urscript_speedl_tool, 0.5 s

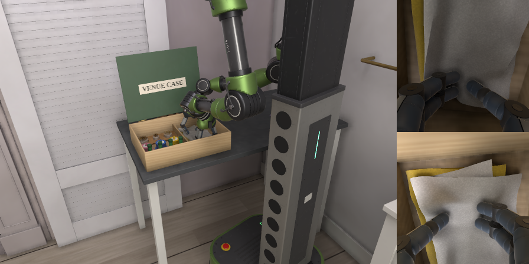R -56 688 1332, -2 100 5, 91 0 41, 35, tips 0 -27 145, 12 27 146, -12 23 146. L 11 687 1194, -2 100 5, 91 0 41, 8, tips 0 13 145, 12 -12 146, -12 -12 146. Base. Camera 715, -2 46 89, 100 4 0

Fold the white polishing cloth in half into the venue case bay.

speedl(in_tool([-0.001, -0.004, 0.001, 0.00, 0.00, 0.00]), a=5) # right
rq_move(218) # right
set_thumb([0.000, 0.039, -0.010]) # right
set_index([0.000, -0.030, -0.006]) # right
set_middle([0.000, -0.037, -0.009]) # right
speedl(in_tool([0.000, 0.000, 0.000, 0.00, 0.00, 0.00]), a=5) # left
rq_move(238) # left
set_thumb([0.000, 0.000, 0.000]) # left
set_index([0.000, 0.000, 0.000]) # left
set_middle([0.000, 0.000, 0.000]) # left
set_base([0.000, 0.000, 0.000])
